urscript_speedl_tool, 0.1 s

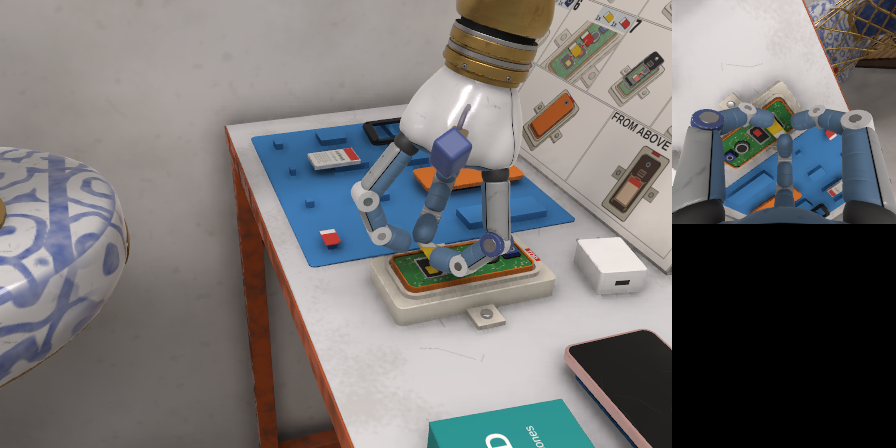R 63 296 440, -25 96 -7, -66 -12 74, 22, tips 0 -21 133, 14 9 131, -17 11 132. Camera 337, 0 52 85, 100 1 0

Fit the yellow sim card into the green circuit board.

speedl(in_tool([-0.013, 0.002, 0.032, -0.04, 0.01, -0.01]), a=5)
rq_move(220)
set_thumb([0.000, 0.000, 0.000])
set_index([0.000, 0.000, 0.000])
set_middle([0.000, 0.000, 0.000])
